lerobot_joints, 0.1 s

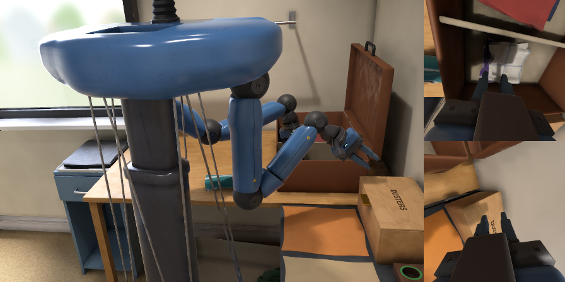R joints 45 -9 142 -25 -86 -67, 285 -555 960, 17 -77 -62, 12 -60 79, 29. L joints -52 44 63 5 -97 65, 455 -293 874, 4 -19 -98, 20 -96 19, 28. Torso joints 606. Base. Camera -895 -507 1516, 85 37 -38, 37 -93 -8
{"right_j1.pos": 45.4, "right_j2.pos": -8.9, "right_j3.pos": 142.4, "right_j4.pos": -24.8, "right_j5.pos": -86.5, "right_j6.pos": -66.6, "right_grip.pos": 31, "left_j1.pos": -51.9, "left_j2.pos": 44.1, "left_j3.pos": 62.9, "left_j4.pos": 4.8, "left_j5.pos": -97.0, "left_j6.pos": 64.8, "left_grip.pos": 30, "t1.pos": 606.2, "forward.pos": 0.0, "left.pos": 0.0, "turn_left.pos": 0.0}

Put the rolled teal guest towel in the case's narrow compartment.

{"right_j1.pos": 45.3, "right_j2.pos": -8.9, "right_j3.pos": 142.4, "right_j4.pos": -24.8, "right_j5.pos": -86.5, "right_j6.pos": -66.6, "right_grip.pos": 31, "left_j1.pos": -51.2, "left_j2.pos": 43.1, "left_j3.pos": 68.1, "left_j4.pos": 6.5, "left_j5.pos": -99.1, "left_j6.pos": 64.8, "left_grip.pos": 30, "t1.pos": 606.2, "forward.pos": 0.1, "left.pos": 0.0, "turn_left.pos": 0.0}
